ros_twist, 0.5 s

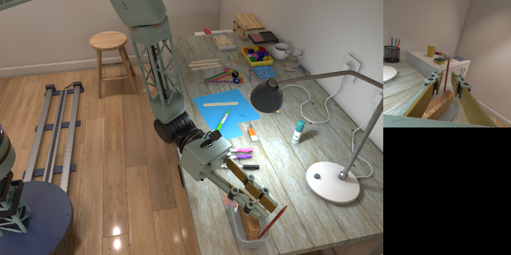R 911 -486 123, 54 -82 -18, -82 -56 13, 30. Camera 657 -858 766, 14 73 -67, 98 -19 0

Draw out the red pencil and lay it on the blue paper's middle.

twist: {linear: {x: 0.021, y: -0.031, z: -0.007}, angular: {x: 0.00, y: 0.00, z: 0.00}}
gripper: {position: 0.030}
